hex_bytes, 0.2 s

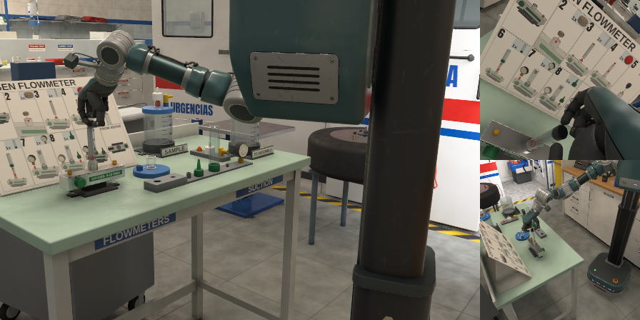R -367 230 1192, -1 100 -1, -69 0 72, 15, tips 17 26 107, 17 67 107, 7 44 72, -10 41 63, -22 40 56. Base. Camera 395, 1 25 97, 100 -2 0

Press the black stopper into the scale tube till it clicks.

8107FB758800800800D898008008008008008008008008008018068117FB7FD81C800800800
